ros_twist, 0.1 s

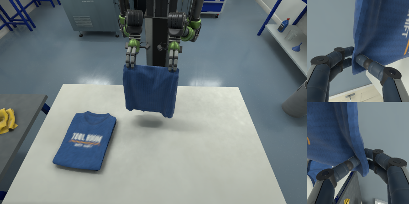R 527 -102 1182, 93 0 -37, 37 0 93, 3, tips 0 -3 143, 12 16 147, -12 18 146. L 527 102 1181, 93 0 -37, -37 0 -93, 1, tips 0 4 142, 12 -13 147, -12 -15 145. Base. Camera 1083 70 1677, -58 -6 -81, -11 99 0

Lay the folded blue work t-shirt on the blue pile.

right_twist: {linear: {x: 0.000, y: 0.000, z: 0.000}, angular: {x: 0.00, y: 0.00, z: 0.00}}
right_gripper: {position: 0.000}
right_thumb: {thumb_x: 0.000, thumb_y: 0.000, thumb_z: 0.000}
right_index: {index_x: 0.000, index_y: 0.000, index_z: 0.000}
right_middle: {middle_x: 0.000, middle_y: 0.000, middle_z: 0.000}
left_twist: {linear: {x: 0.000, y: 0.000, z: 0.000}, angular: {x: 0.00, y: 0.00, z: 0.00}}
left_gripper: {position: 0.000}
left_thumb: {thumb_x: 0.000, thumb_y: 0.000, thumb_z: 0.000}
left_index: {index_x: 0.000, index_y: 0.000, index_z: 0.000}
left_middle: {middle_x: 0.000, middle_y: 0.000, middle_z: 0.000}
cmd_vel: {linear: {x: -0.164, y: -0.190}, angular: {z: 0.01}}
